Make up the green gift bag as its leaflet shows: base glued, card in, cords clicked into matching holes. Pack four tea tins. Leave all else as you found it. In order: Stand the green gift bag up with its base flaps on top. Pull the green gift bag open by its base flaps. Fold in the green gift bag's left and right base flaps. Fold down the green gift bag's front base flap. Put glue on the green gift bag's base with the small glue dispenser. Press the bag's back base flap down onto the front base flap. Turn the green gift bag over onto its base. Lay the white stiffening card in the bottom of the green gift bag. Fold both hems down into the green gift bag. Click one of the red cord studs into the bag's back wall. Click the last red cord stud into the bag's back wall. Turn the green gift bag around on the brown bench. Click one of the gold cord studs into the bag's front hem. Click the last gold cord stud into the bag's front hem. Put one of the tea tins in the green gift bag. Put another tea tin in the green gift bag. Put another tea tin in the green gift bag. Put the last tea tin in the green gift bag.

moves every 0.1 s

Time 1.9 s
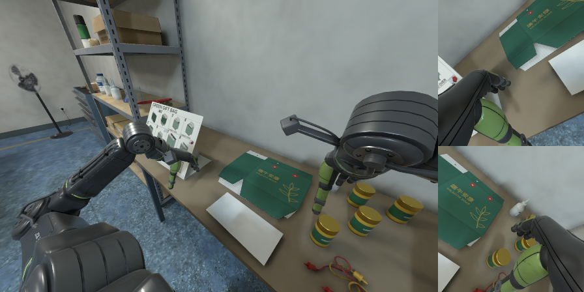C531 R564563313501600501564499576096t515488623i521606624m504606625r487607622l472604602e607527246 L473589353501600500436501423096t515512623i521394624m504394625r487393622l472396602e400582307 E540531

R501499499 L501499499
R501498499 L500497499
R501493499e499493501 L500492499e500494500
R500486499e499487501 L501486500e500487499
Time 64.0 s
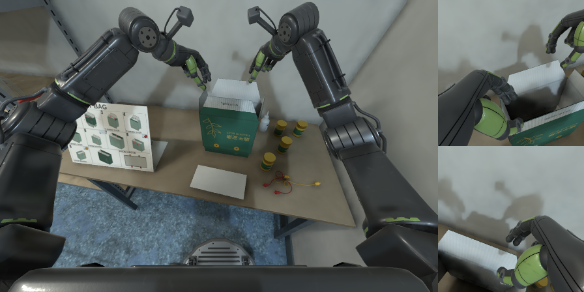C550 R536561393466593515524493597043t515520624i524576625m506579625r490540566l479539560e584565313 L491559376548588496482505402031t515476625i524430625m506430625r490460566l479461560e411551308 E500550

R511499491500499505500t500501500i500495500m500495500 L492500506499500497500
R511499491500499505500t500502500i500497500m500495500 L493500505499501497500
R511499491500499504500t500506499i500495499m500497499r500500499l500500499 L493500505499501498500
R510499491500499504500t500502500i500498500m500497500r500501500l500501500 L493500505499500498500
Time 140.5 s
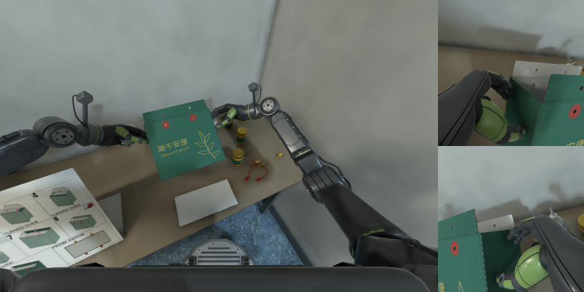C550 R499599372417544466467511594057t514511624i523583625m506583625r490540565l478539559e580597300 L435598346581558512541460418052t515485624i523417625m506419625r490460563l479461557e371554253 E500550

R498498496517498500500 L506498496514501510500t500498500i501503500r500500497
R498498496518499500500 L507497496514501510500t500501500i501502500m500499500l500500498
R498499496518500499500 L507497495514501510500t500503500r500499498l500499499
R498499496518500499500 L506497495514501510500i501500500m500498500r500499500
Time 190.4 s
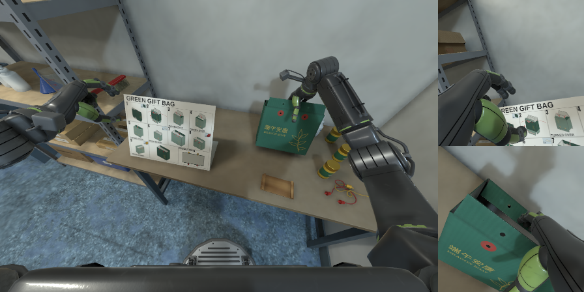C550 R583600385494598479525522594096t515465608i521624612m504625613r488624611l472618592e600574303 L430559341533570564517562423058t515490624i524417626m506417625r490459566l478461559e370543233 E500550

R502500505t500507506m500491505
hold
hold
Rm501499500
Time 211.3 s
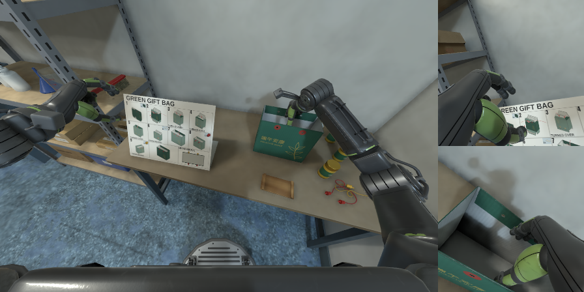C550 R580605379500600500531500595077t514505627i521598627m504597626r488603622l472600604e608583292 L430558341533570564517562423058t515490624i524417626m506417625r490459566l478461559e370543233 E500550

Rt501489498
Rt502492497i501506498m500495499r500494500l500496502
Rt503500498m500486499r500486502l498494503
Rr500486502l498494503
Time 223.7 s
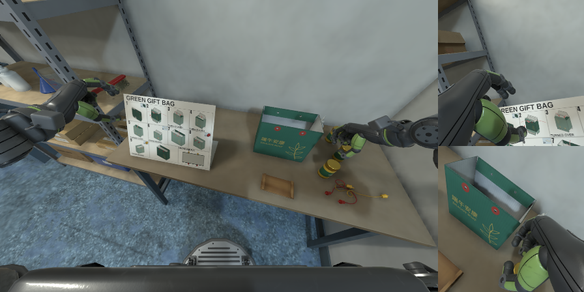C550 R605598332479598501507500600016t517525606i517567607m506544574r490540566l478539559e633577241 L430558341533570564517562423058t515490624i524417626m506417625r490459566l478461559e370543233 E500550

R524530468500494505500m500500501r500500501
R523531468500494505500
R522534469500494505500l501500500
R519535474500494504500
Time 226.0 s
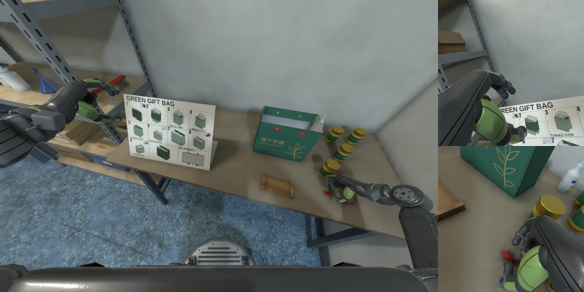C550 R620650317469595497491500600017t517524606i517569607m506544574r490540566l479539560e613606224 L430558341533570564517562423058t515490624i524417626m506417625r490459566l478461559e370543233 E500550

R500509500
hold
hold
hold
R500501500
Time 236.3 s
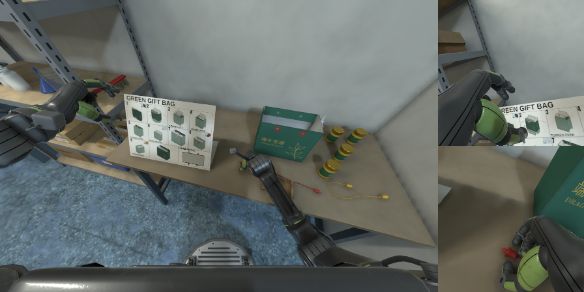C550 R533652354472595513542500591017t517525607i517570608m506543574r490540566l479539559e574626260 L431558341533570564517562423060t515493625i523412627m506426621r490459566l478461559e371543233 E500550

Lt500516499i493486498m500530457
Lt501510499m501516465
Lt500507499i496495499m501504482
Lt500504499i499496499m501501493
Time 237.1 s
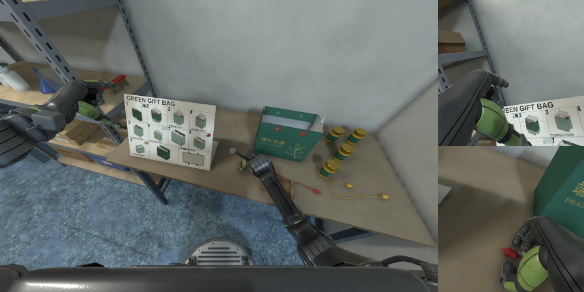C550 R533652354472595513542500591017t517525607i517570608m506543574r490540566l479539559e574626260 L431558341533570564517562423072t515512623i515394624m506456574r490459566l478461559e371543233 E500550

R501474499 L523515502497501507500t500488501i500511501
R503457498501500500500 L539526505496502512500t500486501i500514501
R507451495504497499500 L545530506495503514500i500512495
R513453491507495497500 L545531506494502514500i500513487
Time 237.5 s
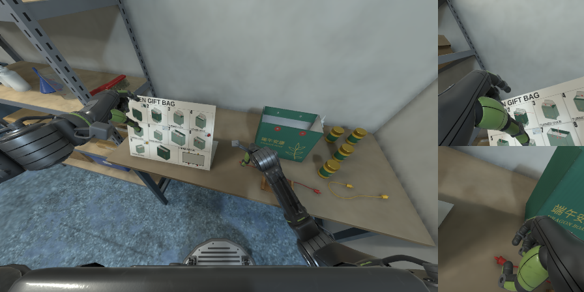C550 R535636353472595516541497591017t517524607i517570608m506543574r490540566l479539559e575625263 L444569343524578559506559419050t515498626i515410624m506456574r490459566l478461559e371556252 E500550

R517456485510493496500e525495496 L545530505495502514500i500512483
R520457482512492496500e530494492 L545530504495502514500t500500497i501510487e531535562
R521458483512491496500e530492490 L544530504495502514500t500496494i501510494
R521457485513491496500e531490491 L544530505495502514500t501490486i501509499
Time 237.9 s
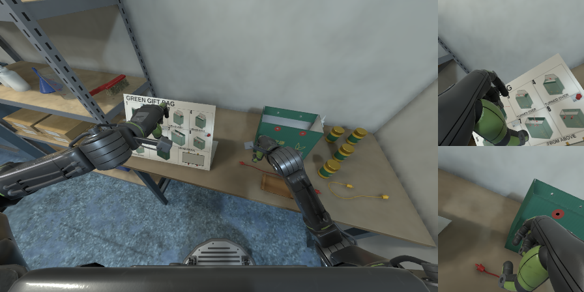C550 R543617347476593529529478593017t517524607i517570608m506543574r490540566l479539559e587622260 L462583345508585551491552415040t515495623i516425608m506456574r490459566l478461559e384572279 E500550

R523458488513491496500 L545531505495502514500t501489484i501505500
R525459493513491496500 L544531505495503514500t500490487i500503500
R527460498512492497500 L544530505495503514500t500491494i500501500
R530461502511493497500 L544531504495502514500t500493498e551510532
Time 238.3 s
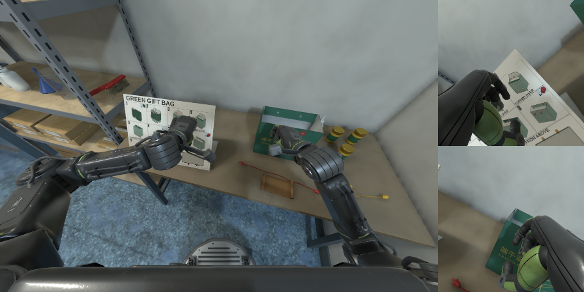C550 R553599344477587544515459590017t517524607i517570608m506543574r490540566l479539559e601615257 L481598348491589544478541412023t516481607i517431608m506456574r490459566l478461559e405582298 E500550

R532463507510493497500 L543531504495502514500t500500499i500503499m500500499
R532466511510494497500 L542531505495502514500t501498500i500499500m499500500
R533466513511494497500 L543532505495502513500i500499500
R533467514511493497500 L543532505495503513500
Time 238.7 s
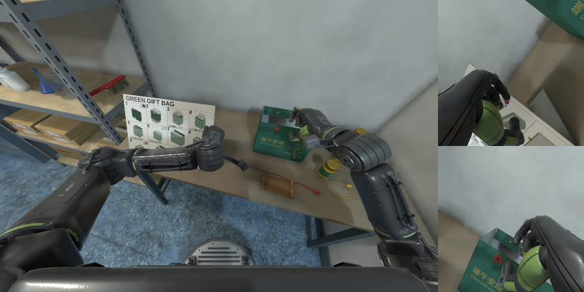C550 R567583349477581554504445583017t517524607i517570608m506543574r490540566l479539559e614605254 L499612350473589537468528410019t517478607i517431608m506456574r490459566l478461559e428586307 E500550

R533467514510493497500 L542532505495503514500t500499499i500501500e554504509
R532467515510494497500 L542532505495502513500i500501500m501500500e555502505
R532467515510494497500 L542532505495502513500t500498500e556502500
R528471512509495497500 L542532505495503513500
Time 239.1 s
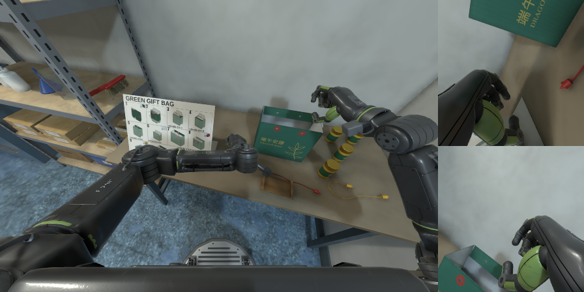C550 R582569356474573563493433574017t517524607i517570608m506543574r490540566l479539559e623594252 L517627353455584531461512409018t517477606i517431608m506456574r490459566l478461559e453587309 E500550

R515483506506497499500 L541532505495503513500t500499500i500499500
R503494501502499500500 L536529504495502511500
L519515501497501505500
L504504500
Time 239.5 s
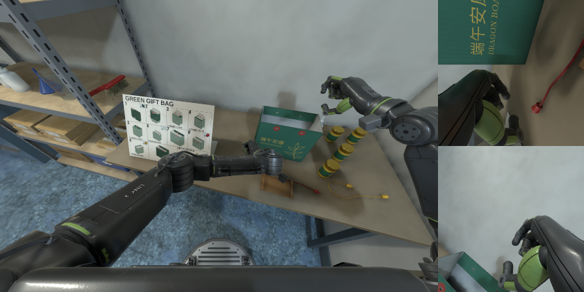C550 R586565358473570566490430571017t517524607i517570608m506543574r490540566l479539559e624591252 L531638355442577527457499410017t517475606i517431608m507456574r490459566l478461559e474587304 E500550

hold
hold
hold
hold
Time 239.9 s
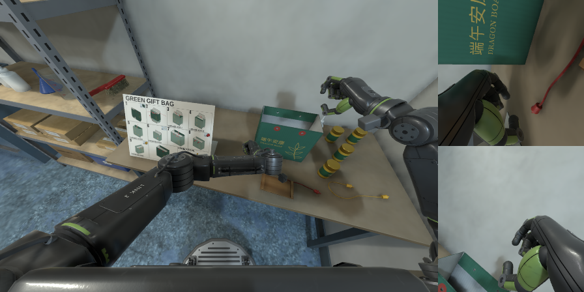C550 R586565358474570566490430571017t517524607i517570608m506543574r490540566l479539559e625591252 L531638355443578527457500410017t517475606i517431608m507456574r490459566l478461559e474588304 E500550

hold
hold
R497498498 L497498499
R496498498
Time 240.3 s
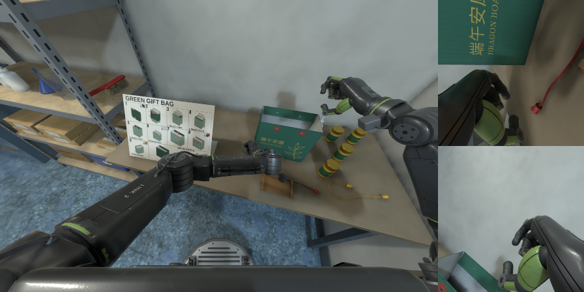C550 R586565358473570566490430571017t517524607i517570608m506543574r490540566l479539559e625591252 L531638355443578527457500410017t517475606i517431608m507456574r490459566l478461559e473588305 E500550

L498499499
hold
hold
hold
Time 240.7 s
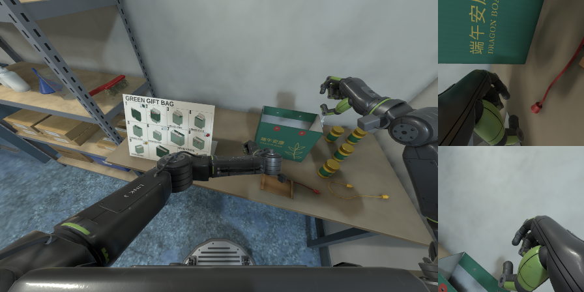C550 R585565358473570566490430571017t517524607i517570608m506543574r490540566l479539559e625591252 L531638355443578527457500410017t517475606i517431608m507456574r490459566l478461559e473588305 E500550

L497514497503500506500e510510490
L496528494505499510500e519517481
L498528494504499507500e516516481
L499519497e509508490
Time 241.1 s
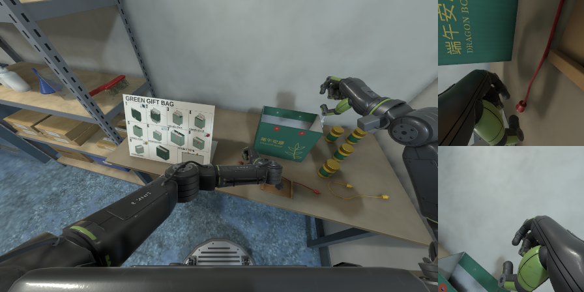C550 R586565358474570566490430571017t517524607i517570608m506543574r490540566l479539559e625591252 L530648354436571530458500409017t517475606i517430608m507456574r490459566l478461559e478593299 E500550

L498510499e504502497
hold
hold
hold
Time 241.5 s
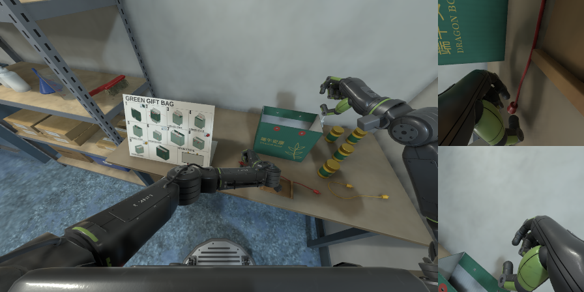C550 R585565358474570566490430571017t517524607i517570608m506543574r490540566l479539559e625591252 L530650354436570530458500409017t517475606i517430608m507456574r490459566l478461559e479594298 E500550

hold
L499499499
L499500499
hold
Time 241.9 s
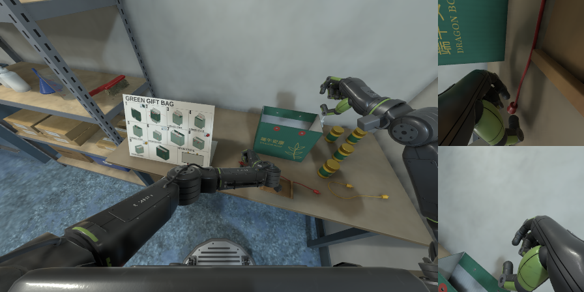C550 R585565358473570566490430571017t517524607i517570608m506543574r490540566l479539559e625591252 L529651354436570530458500409017t517475606i517430608m507456574r490459566l478461559e479594298 E500550

hold
hold
R499498499 L500499499498499496500
L500499500497499493500
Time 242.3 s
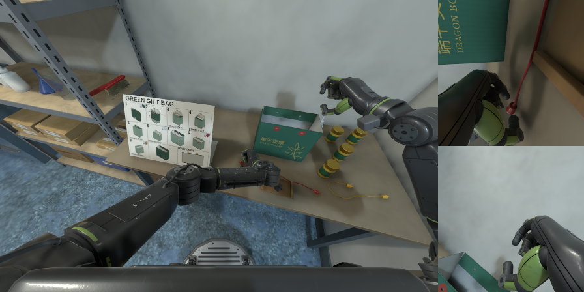C550 R586564358473570566490430571017t517524607i517570608m506543574r490540566l479539559e625591252 L530651354438573528459500409017t517475606i517430608m507456574r490459566l478461559e478594299 E500550

L499499500498499495500
hold
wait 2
L499499499
L499500499
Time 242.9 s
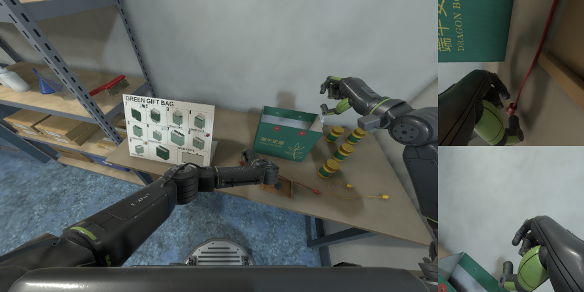C550 R586565358473570566490430571017t517524607i517570608m506543574r490540566l479539559e625591252 L530651354440575527459500409017t517475606i517430608m507456574r490459566l478461559e477594299 E500550

L499502499
L499502499
L499502499
L499502499
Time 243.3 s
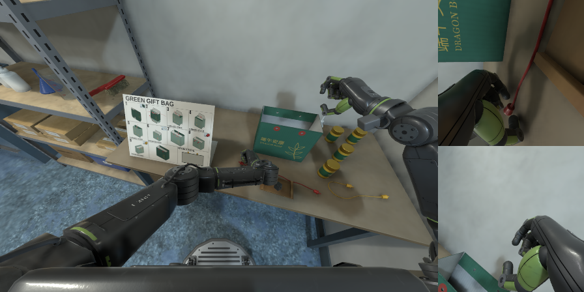C550 R586564358474570566490430571017t517524607i517570608m506543574r490540566l479539559e625591252 L530652354440575527459500409017t517476606i517431607m507456574r490459566l478461559e477594299 E500550

L499499499
hold
Li500501501
hold
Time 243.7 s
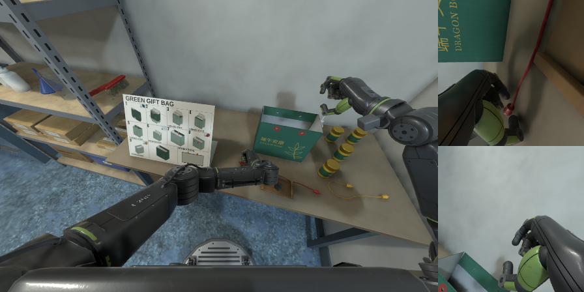C550 R586565358473570566490430571017t517524607i517570608m506543574r490540566l479539559e625591252 L530652354440575527459500409017t517475606i517431608m507456574r490459566l478461559e477594299 E500550

hold
hold
L496499501500499500500t500496500i500504500
L494499502499498500500t500498500i500503499l501500500
L495499502499498500500t501496499i501504498m500500497r500500497l501500498
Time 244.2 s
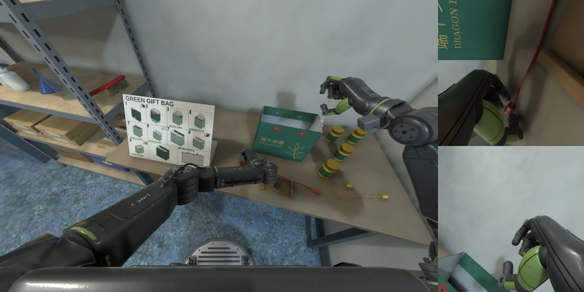C550 R586565358473570566490430571017t517524607i517570608m506543574r490540566l479539559e625591252 L529652354440576525461499408013t517473606i517434607m507456574r490459566l479461559e477594299 E500550

Lt501497499i501503499
Lm500500497l500500497
Lt500499500i500501500m500500497r500500497
Lt500498501i500503501m500500503r500500503l500500503
Lt500497501i500504501
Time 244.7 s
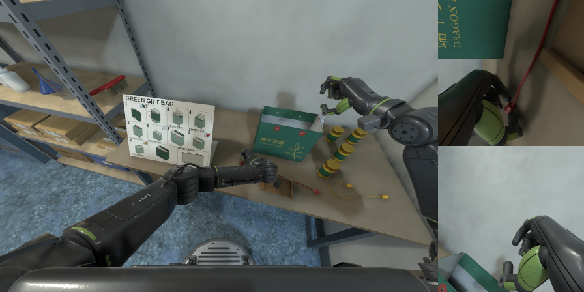C550 R586564358473570566490430571017t517524607i517570608m506543574r490540566l479539559e625591252 L529652355439576525461499408009t518470606i518437607m507456570r491459562l479461557e477594299 E500550

Lt500496501
Lt500496500i500504500
Li501505500
Lt500501499i500501499
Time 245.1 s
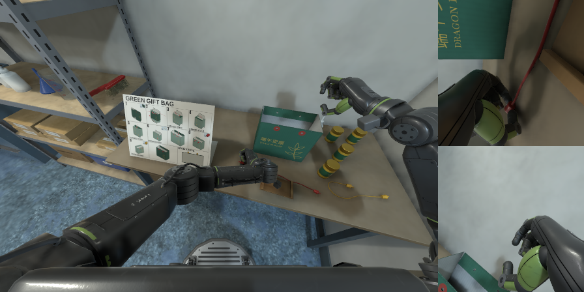C550 R586565358473570566490430571017t517524607i517570608m506543574r490540566l479539559e625591252 L529652355440576525461499408004t517467607i518440608m507456574r490459566l479461560e477594299 E500550

Lt501498498i501503498m500500498r500500498l500500498
Lt501496497i501505497m500500497r500500497
Lt500497499i500503499m500500497l501500497
Lt500498499i500502499m500500497r500500497
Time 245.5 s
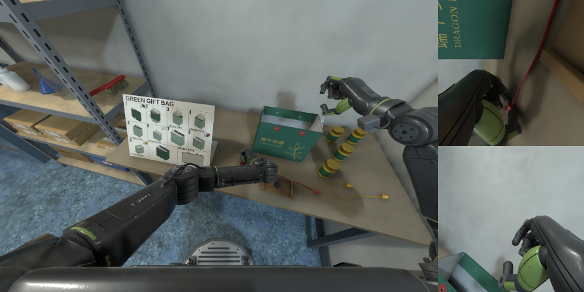C550 R586564358474570566490430571017t517524607i517570608m506543574r490540566l479539559e625591252 L529652355440576525461499408004t518467606i518440608m507456571r491459563l479461558e477594299 E500550

Li501503499m500500497r499500497l501500498
Lt500499499i501503499m500500497l500500498
Lt500498499i501503498m500500497r500500497l500500498
Li500503499
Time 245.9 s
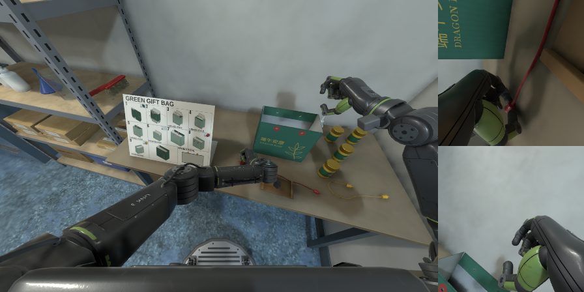C550 R586565358474570566490430571017t517524607i517570608m506543574r490540566l479539559e625591252 L529652355440576525461499408004t518467606i519440608m507456568r490460560l479460555e477594299 E500550

Lt500499500i500501500m500500501r500499500l501500500
Lt500501500i500499500r500500502l500500501
Lt500504500i500497500
Lt500506500i500494500l500500501
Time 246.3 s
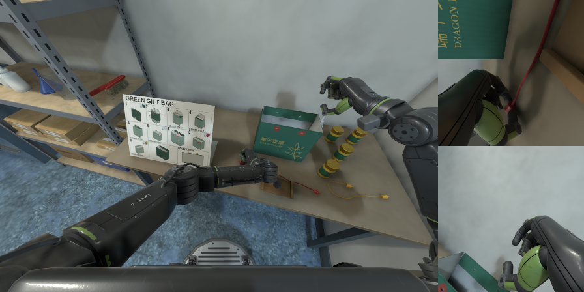C550 R586565358473570566490430571017t517524607i517570608m506543574r490540566l479539559e625591252 L529652355440576525461499408006t518468606i519439607m507456569r490460561l479460556e477594299 E500550

L499499499t500505501i499495500
Li499496501
Lt500501500i499497501
Li500499501
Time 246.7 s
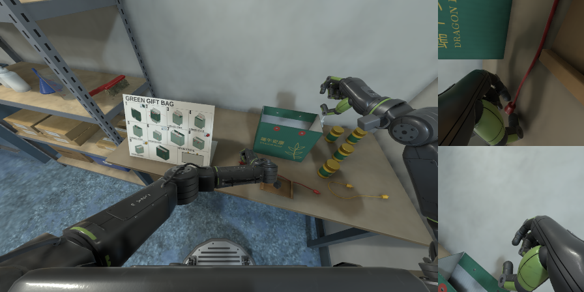C550 R586565358473570566490430571017t517524607i517570608m506543574r490540566l479539559e625591252 L529652354440576525461499408013t518473606i518434608m507456569r490460562l479460556e477594299 E500550

hold
hold
L500499498501500500500t500498500i500502499m499500505r500500504l500501503
L502499498i500501500
Ll500500502
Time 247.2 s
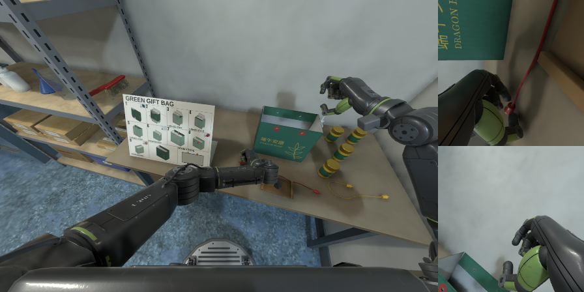C550 R586565358473570566490430571017t517524607i517570608m506543574r490540566l479539559e625591252 L530652354439575525461500408011t517472606i518435608m506456573r490460565l479461559e478594299 E500550

Lm500500502r500500502l500500501
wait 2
Lt500496500i500505500
hold
Lt500496500i501505500
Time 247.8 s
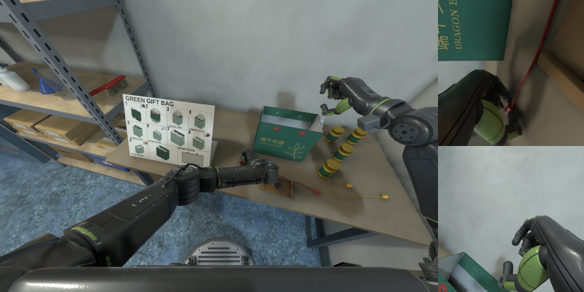C550 R586565358473570566490430571017t517524607i517570608m506543574r490540566l479539559e625591252 L530652354440575525461500408006t518468606i518438608m506457574r490460566l478461559e478594298 E500550

Li501505500
Lt500498500i501505500
Lt500502500i500505500
Lt500500499i500502499r500500499
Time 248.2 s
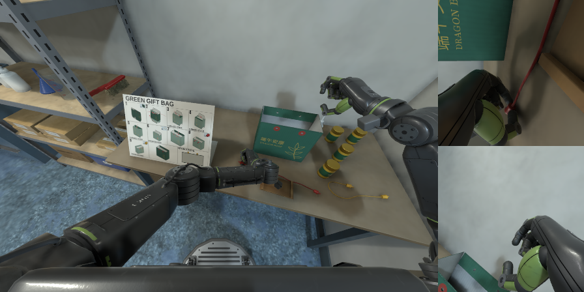C550 R586565358473570566490430571017t517524607i517570608m506543574r490540566l479539559e625591252 L530652354440575526461500408004t518468607i518442609m506457574r490460566l478461559e478594299 E500550

Lt500497498i500503497m500500497r500500497l501499498
hold
Lt500498499i500501499m500500497r500500497l501499497
Li500502500m500500497r500500497
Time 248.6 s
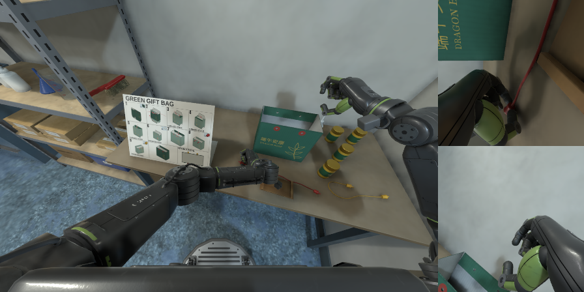C550 R586564358473570566490430571017t517524607i517570608m506543574r490540566l479539559e625591252 L530652354439575525461500408003t518466606i518442607m506457571r491460563l479460557e478594298 E500550

Lm500500497l500500498
Lm500500497r499499498l500500498
hold
hold
Lt501497499i501504498r500499499
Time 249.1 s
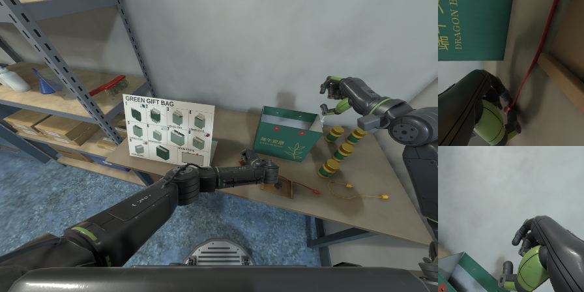C550 R586565358473570566490430571017t517524607i517570608m506543574r490540566l479539559e625591252 L530652354440575525461500408003t518467606i518442608m506457568r490459561l479460555e478594299 E500550

Lt500497499m500499498r500499498l500499499
Lt500496499i501505498l500499498
Lm500500497r500499498
Lm500500498r500499498l500499498
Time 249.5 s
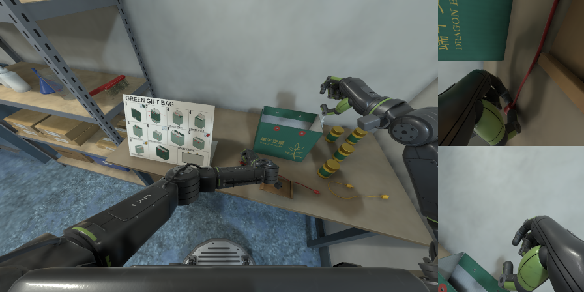C550 R586564358473570566490430571017t517524607i517570608m506543574r490540566l479539559e625591252 L530652354440575525461500408003t518466606i519442608m506456566r490458559l478459553e478594299 E500550

Lr500499498
L499498499m500499499
L499492499
L499484499
